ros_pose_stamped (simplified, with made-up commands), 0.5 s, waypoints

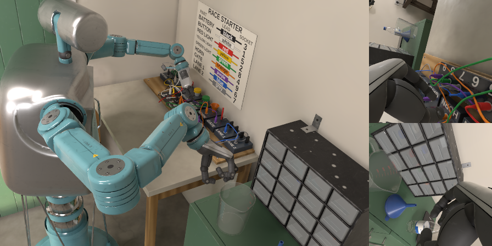R 477 -370 296, 4 -50 -87, 100 9 0, 12, tips 17 28 107, 17 66 108, 7 43 74. L 580 372 125, 44 -1 -90, 3 100 0, 6, tips 15 -32 123, 16 -61 124, 6 -43 73. Base. Camera 174 -1029 994, 22 79 -58, 98 -20 9
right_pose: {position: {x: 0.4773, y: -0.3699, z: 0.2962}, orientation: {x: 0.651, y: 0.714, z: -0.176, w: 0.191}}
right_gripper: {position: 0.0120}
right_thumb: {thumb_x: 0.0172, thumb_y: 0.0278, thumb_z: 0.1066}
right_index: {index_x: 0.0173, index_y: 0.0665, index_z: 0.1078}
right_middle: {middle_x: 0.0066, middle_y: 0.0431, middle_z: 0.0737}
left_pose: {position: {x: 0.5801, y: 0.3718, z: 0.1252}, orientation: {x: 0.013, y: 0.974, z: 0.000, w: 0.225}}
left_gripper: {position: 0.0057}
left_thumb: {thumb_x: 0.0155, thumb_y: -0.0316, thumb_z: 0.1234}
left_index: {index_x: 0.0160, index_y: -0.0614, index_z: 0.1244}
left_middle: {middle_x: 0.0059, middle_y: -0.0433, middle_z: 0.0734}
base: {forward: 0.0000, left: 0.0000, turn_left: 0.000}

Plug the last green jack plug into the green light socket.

right_pose: {position: {x: 0.4774, y: -0.3699, z: 0.2962}, orientation: {x: 0.651, y: 0.714, z: -0.176, w: 0.191}}
right_thumb: {thumb_x: 0.0171, thumb_y: 0.0277, thumb_z: 0.1066}
right_index: {index_x: 0.0171, index_y: 0.0671, index_z: 0.1081}
right_middle: {middle_x: 0.0066, middle_y: 0.0431, middle_z: 0.0738}
left_pose: {position: {x: 0.5869, y: 0.3732, z: 0.1058}, orientation: {x: 0.017, y: 0.974, z: -0.001, w: 0.225}}
left_gripper: {position: 0.0107}
left_thumb: {thumb_x: 0.0155, thumb_y: -0.0286, thumb_z: 0.1243}
left_index: {index_x: 0.0150, index_y: -0.0654, index_z: 0.1254}
left_middle: {middle_x: 0.0059, middle_y: -0.0433, middle_z: 0.0744}
